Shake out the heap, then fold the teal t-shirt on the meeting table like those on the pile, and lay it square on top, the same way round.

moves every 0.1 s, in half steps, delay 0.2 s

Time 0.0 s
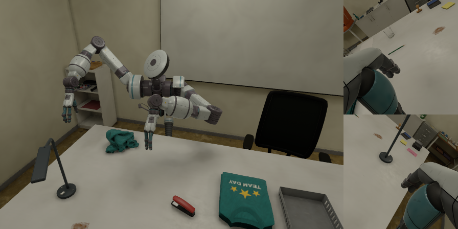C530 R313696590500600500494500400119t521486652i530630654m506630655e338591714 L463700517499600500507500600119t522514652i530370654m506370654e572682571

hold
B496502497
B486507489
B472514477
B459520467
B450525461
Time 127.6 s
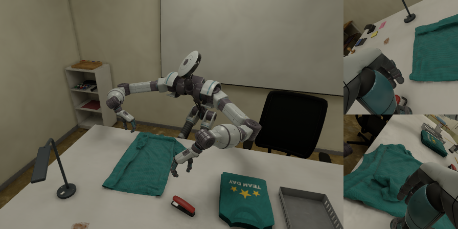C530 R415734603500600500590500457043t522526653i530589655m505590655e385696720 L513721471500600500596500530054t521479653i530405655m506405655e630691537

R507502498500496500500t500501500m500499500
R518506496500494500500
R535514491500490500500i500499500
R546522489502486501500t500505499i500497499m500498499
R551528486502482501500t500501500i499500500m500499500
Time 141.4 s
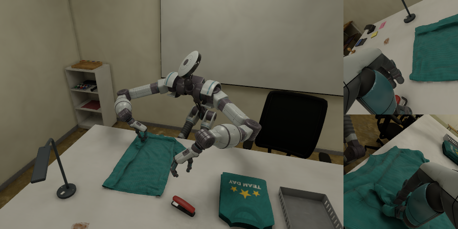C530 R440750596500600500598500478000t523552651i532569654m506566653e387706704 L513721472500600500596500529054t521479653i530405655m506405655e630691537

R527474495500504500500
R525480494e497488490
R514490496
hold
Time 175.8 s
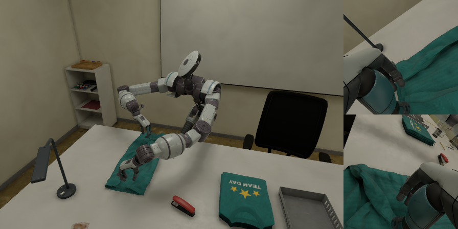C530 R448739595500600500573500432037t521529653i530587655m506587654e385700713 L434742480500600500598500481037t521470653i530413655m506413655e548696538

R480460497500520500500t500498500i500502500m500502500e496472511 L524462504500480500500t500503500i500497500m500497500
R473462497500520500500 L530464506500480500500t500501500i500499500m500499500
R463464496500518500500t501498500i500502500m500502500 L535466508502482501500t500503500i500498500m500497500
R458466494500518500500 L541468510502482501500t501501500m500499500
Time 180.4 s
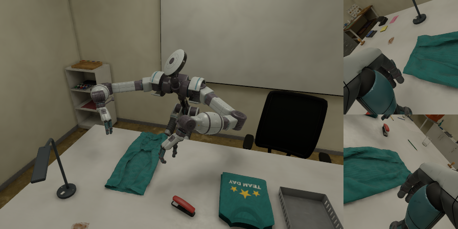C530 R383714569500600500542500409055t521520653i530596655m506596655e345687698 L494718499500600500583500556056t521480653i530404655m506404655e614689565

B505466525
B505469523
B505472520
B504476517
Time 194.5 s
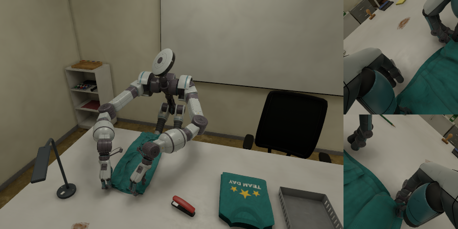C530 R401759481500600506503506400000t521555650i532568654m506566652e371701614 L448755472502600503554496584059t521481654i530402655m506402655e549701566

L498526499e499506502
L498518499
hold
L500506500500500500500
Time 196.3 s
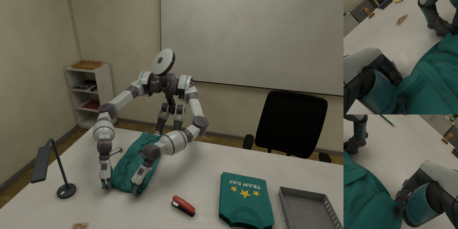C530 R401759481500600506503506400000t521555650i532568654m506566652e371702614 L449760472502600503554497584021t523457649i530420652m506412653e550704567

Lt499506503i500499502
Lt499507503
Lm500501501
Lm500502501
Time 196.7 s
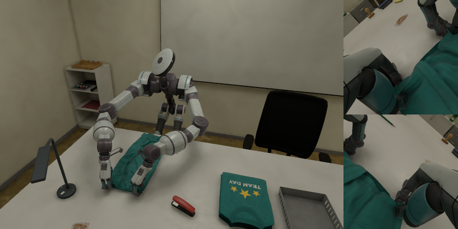C530 R401759481500600506503506400000t521555650i532568654m506566652e371701614 L449760472502600503554497584012t523453649i530424653m506419653e550704567

Lt499502501i500501500
Lt500500501i500502500m500502500
Lt500493499i500506499m500504499
Lt501486496i500511497m500506498
Lt502478492i499516495m500509497
Lt502478491i499515494m500509497
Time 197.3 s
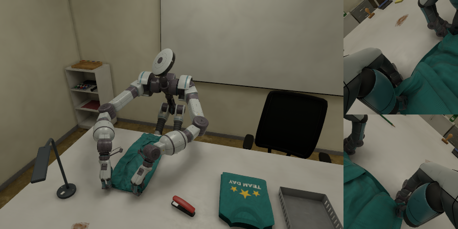C530 R401759481500600506503506400000t521555650i532568654m506566652e371702614 L449760472502600503554497584009t522454651i530426653m506423654e550704567

Lt502478491i499516494m500508497
Lt503477491i500517494m500507498
Lt503476490m500507497
Li500518493m501508497
Lt503475490i500519493m501509497
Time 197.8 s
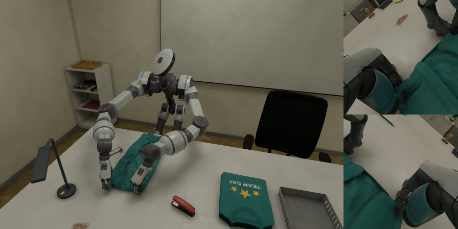C530 R401759481500600506503506400000t521555650i532568654m506566652e371702614 L449760472502600503554497584003t522451651i530428653m506428653e550704567

hold
Lt503475489
Lt503474489i499520492m500510497
Lm500510496
Lt502473488i498521492
hold
hold
Lt503472488i499521491m501509496
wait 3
Li501522491m501510496
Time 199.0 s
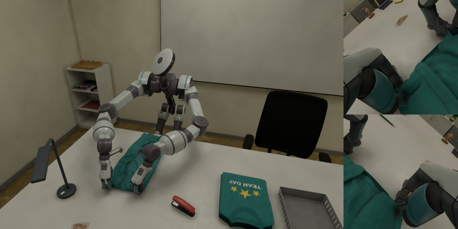C530 R401759481500600506503506400000t521555650i532568654m506566652e371702614 L448760472502600503554497584002t522451651i528428654m506430653e550704567

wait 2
Lt503471488
R497494490498500499500 L497498490497500501500
R490484473492500499500 L493484472494500504500
R487472464485500499500 L489470464492500506500t503471487
R487466470485500501500 L490458469492500506500i499523491m500511495
R493460485485502501500 L493454483490498505500
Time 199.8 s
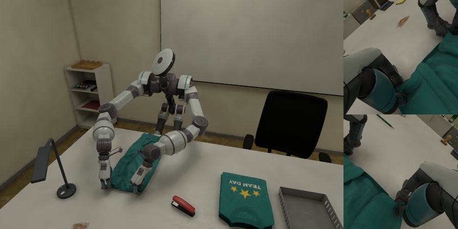C530 R400758478500600503503503400000t521555650i532568654m506566652e372701614 L448759470500600501554499584002t523451652i530428655m507430654e549703567

R496454494489502500500e481482510 L500452494492498506500t503471487
R500450500492502499500 L503450499492498504500i500523490
R502444501494502500500 L502444501494498504500e520476498
R501458503494502500500 L499456502495498502500t504470487e512476496
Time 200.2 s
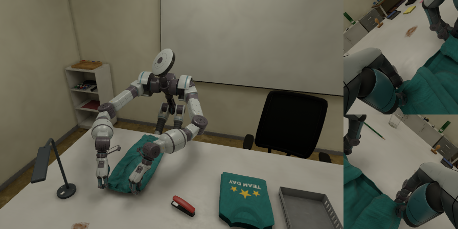C530 R398750474500600494502494400000t521555650i532568654m506566652e370699614 L446750465497600495554506584002t522451652i528428655m506430654e549701566

R497476501 L500476500497498501500
hold
R501502498
Li502524490
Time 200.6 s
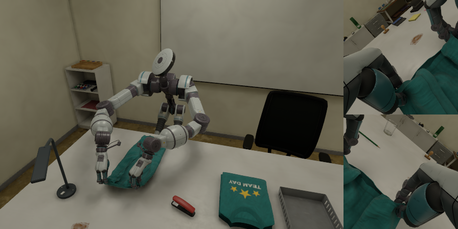C530 R399741474500599490501490401000t521555650i532568654m506566652e367696616 L446741466495600491552510585002t521451652i527428655m506430654e551697566

hold
L499498502
R499498502 L499496502
Lm500511495
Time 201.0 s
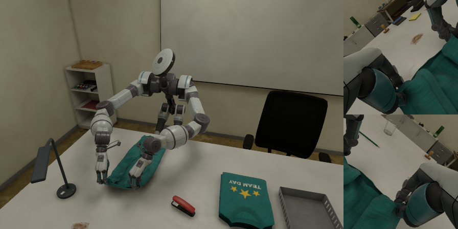C530 R399741474500599490501490401000t521555650i532568654m506566652e367696616 L447741465495600492552510585002t523451652i530428655m506430654e551697566

hold
R502500501
hold
hold
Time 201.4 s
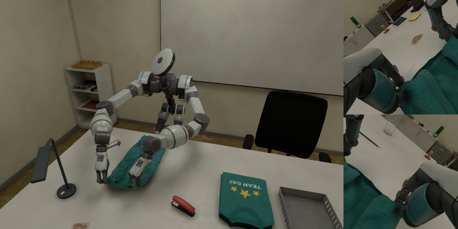C530 R399741474500599490501490401000t521555650i532568654m506566652e367696616 L446741466495600491552510585002t523451652i531429655m505430654e551697566

hold
R504486512 L503486510
R508468524 L507470522
R512446543 L514448539
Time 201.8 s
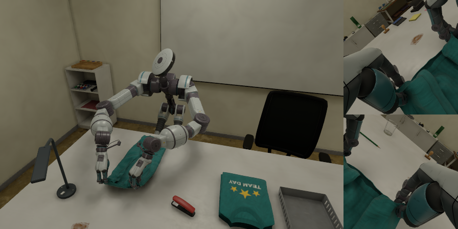C530 R399741474500599490501490401000t521555650i532568654m506566652e367696616 L447741466495600492552510585002t523451652i531429655m505430654e551697566

R517434555e458472530 L516436550
R520430562 L519434555
R523432566 L518440557
R523442567503500499500 L519446560
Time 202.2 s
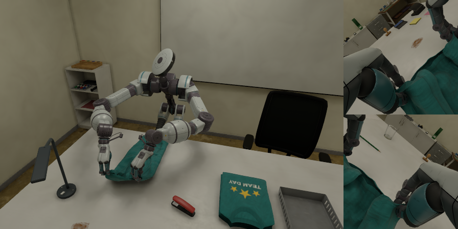C530 R402730483500599489501489401000t521555650i532568654m506566652e360693620 L449730474495599491552510585002t523451652i531429655m505430654e558694566

R523446567504500499500 L520448562e546476508
R524446570e468472529 L522450565504502499500e544472507
R525444574504498499500e468470529 L523452567505502498500
R524448576507498498500e470474530 L522456569505502498500
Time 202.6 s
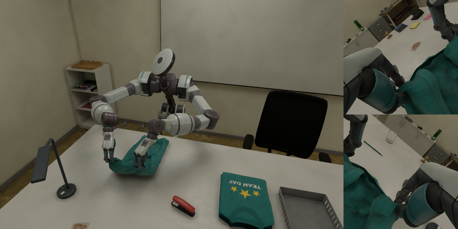C530 R407716499500599490500490401000t521555650i532568654m506566652e350687629 L454718488495599491552510585002t523451652i531429655m505430654e571688568

R526452577507498498500e476476525 L521458571505502498500
R528456578e475478527 L525464574505502498500
R527460580504498499500e475480529 L525466574505502498500
R523470567506498500500 L520474564
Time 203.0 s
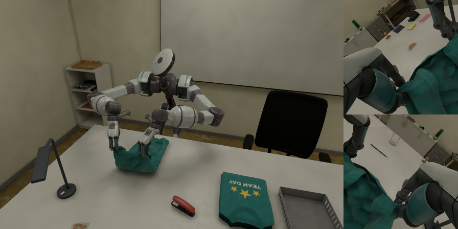C530 R411707513500600492501492400000t521555650i532568654m506566652e345683634 L458710501496600493553508584002t523451652i531429655m505430654e577685570

R517478548 L516478546
R510490525 L508492524504500499500
hold
R498500499 L498502499503500499500
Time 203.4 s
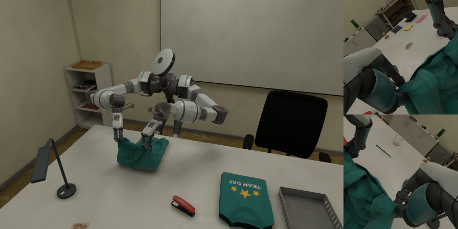C530 R416702526500600494502494400000t521555650i532568654m506566652e341680638 L462705513497600494554507584002t523451652i531429655m505430654e584683573

hold
hold
hold
hold
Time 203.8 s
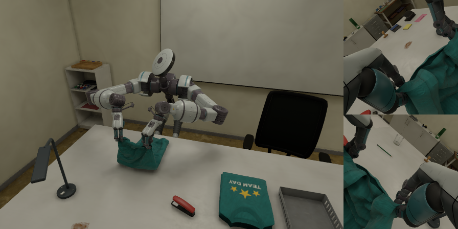C530 R415701526500600495502495400000t521555650i532568654m506566652e341680639 L462705513497600496554505584002t523451652i531429655m505430654e584683573

hold
B497500500
B486501500
B470502500
B455503500
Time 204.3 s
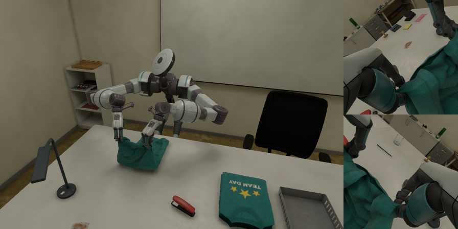C530 R416702526500600495502495400000t521555650i532568654m506566652e341680639 L462705513497600496554505584002t523451652i531429655m505430654e584683573

B446503501
B446503501
B453502500
B467502500
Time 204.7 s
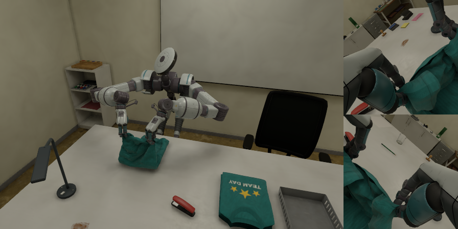C530 R422701545500600495502495400000t521555650i532568654m506566652e348680659 L469704532497600496554505584002t523451652i531429655m505430654e591683594

B484501500
hold
hold
hold
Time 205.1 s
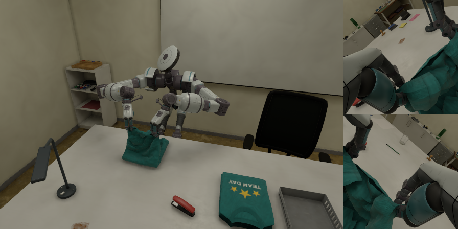C530 R427701557500600494502494400000t521555650i532568654m506566652e351680668 L473704544497600495554506584002t523451652i531429655m505430654e594683603

hold
hold
hold
hold
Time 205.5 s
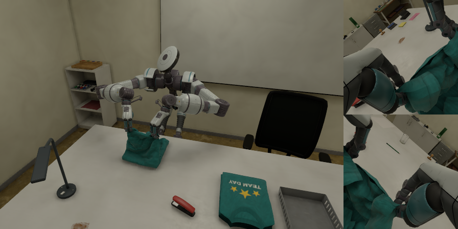C530 R426702555500600495502495400000t521555650i532568654m506566652e351680667 L472705542497600496554505584002t523451652i531429655m505430654e594683602

hold
hold
hold
hold
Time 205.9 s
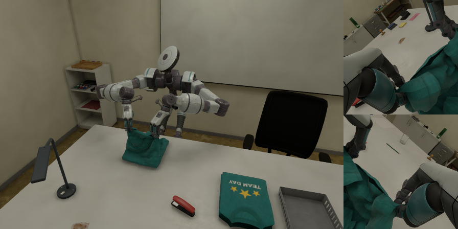C530 R426702555500600495502495400000t521555650i532568654m506566652e351680668 L472705542497600496554505584002t523451652i531429655m505430654e594683602

hold
hold
R504508514 L502506511
R511514529502498501500 L508512526503502499500
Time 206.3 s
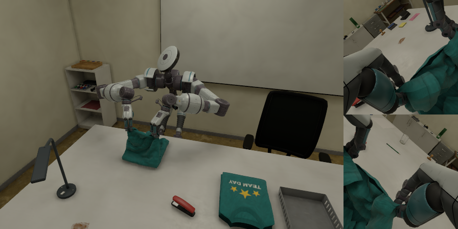C530 R426701555500600495502495400000t521555650i532568654m506566652e351680668 L472705542497600496554505584002t523451652i531429655m505430654e594683602

R517524548 L513520541
R522530559504498499500 L514524550503502499500
R522538563504498499500e482512526 L515532554503502497500
R520540562504498499500e482510527 L515536552503504497500
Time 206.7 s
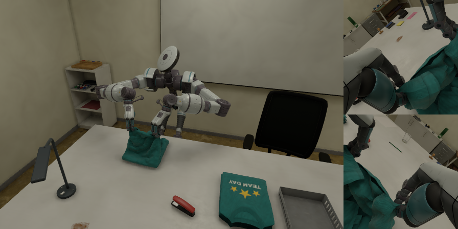C530 R428705562500600496503496400000t521555650i532568654m506566652e349681670 L474708548498600497555504584002t523451652i531429655m505430654e597684603

R520544562506496500500 L515538552505504498500
R519544560 L516538550505502498500e529508514
R520546556506498500500 L516542550506502496500
R519548555507498498500 L515544548506502496500
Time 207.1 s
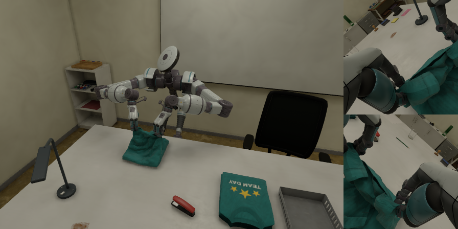C530 R432714576500600499505499400000t521555650i532568654m506566652e346684676 L477715559499600499556501583002t523451652i531429655m505431654e602687606

R519552553509498499500 L516546546506502496500
R518552551508498501500e492516516 L514550543506502496500
R519556549508498501500e495518513 L514554543506502496500
R517554548506498500500e495518515 L515554541508502496500
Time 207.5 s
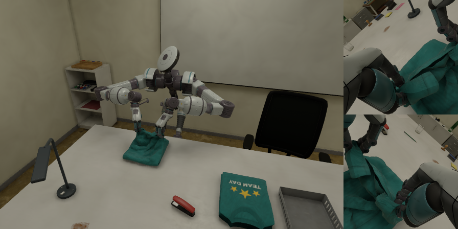C530 R436724587500600503506503400000t521555650i532568654m506566652e343689680 L481724570502600502558497582002t523451652i531429655m505431654e607690609

R513550541506498500500e493518514 L511546534
R508534526504500499500 L507532524
R504518512 L504516512503500499500
R502506505 L502506505
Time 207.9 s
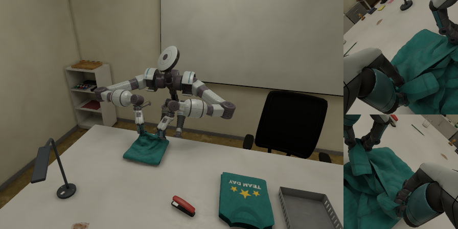C530 R439734596499600507508507401000t521555650i532568654m506566652e342693683 L483735577504600506558493581001t523452652i531429655m505431654e610694612

hold
R500500500
L500500500
hold
L500502500
R498502499 L498502499
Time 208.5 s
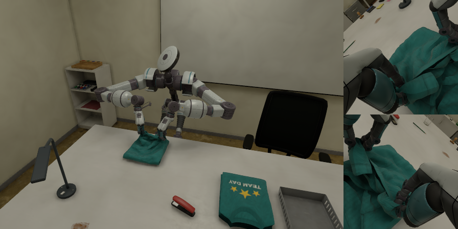C530 R440736597500600508507508401000t521555650i532568654m506566652e342694684 L484736579505600507558492581001t523452652i531429655m505431654e611695612

hold
hold
hold
hold
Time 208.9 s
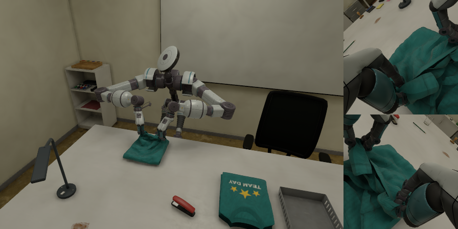C530 R439736597500600508507508401000t521555650i532568654m506566652e342694684 L483736578505600507558492581001t523452652i531429655m505431654e611695612

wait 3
R502504505502500501500 L502504505
R504512512504498501500 L505510510501502498500
R505520521504498499500 L507520515503502497500
R505524527506498500500 L508524520506502496500
R505528529506496500500 L509526522506504496500
R505530527506496500500 L507526522506504496500
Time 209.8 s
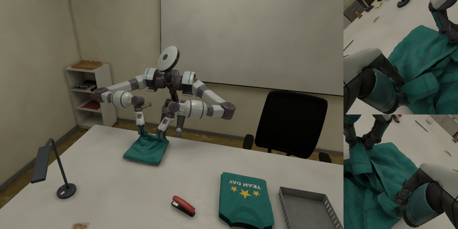C530 R440738600499600510508510401000t521555650i532568654m506566652e342695684 L484738580506600508559491580001t523452652i531429655m505431654e611696612

R507530528506498500500m500493497 L507528522505502498500
R507530528504498501500 L507528522503502497500t502469486e509504505
R508532526502498501500 L508528520503504499500
R506532525502498501500 L506526519
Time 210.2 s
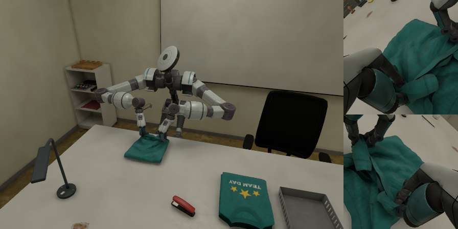C530 R442745607499599515510515402000t521555650i532568654m506566653e341698686 L486745586509599512560486579001t523452652i531429655m505431654e613698614

R505526521500498500500 L505524515
R505518515500498500500e498502506 L505516510
L502510507500502500500
hold
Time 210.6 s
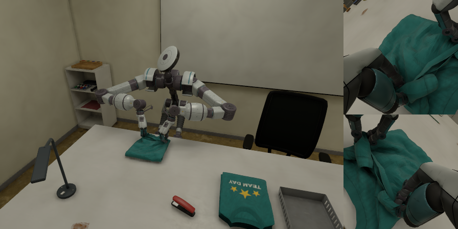C530 R443750611498599515512515402000t521555650i532568654m506566653e341701688 L488749589509599512561485577001t523452652i531429655m505431654e614699615

R500500500
hold
hold
hold
hold
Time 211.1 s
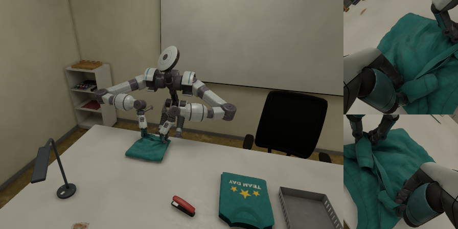C530 R443752612498599515512515402000t521555650i532568654m506566653e340700688 L488751590509599512562485577001t523452652i531429655m505431654e614700615

hold
Rt504525489
Rt503517493i497487494m500498498 Lt501477491i498517493m501506497
Rt502496500i498502499m500509501 Lt499497497i498501497m501495499
Rt501479503i498514501m500516502 Lt498514500i499488499m501485500
Rt501474503i499516501m500517502 Lt498518501i499486500m500484501
Rt500478502i499515501 Lt499520502i500485501m500487501
Rt500490500i500506500 Lt500509501i500494501m500495501
Rt500498500 Lt500502500i500499500m500499500
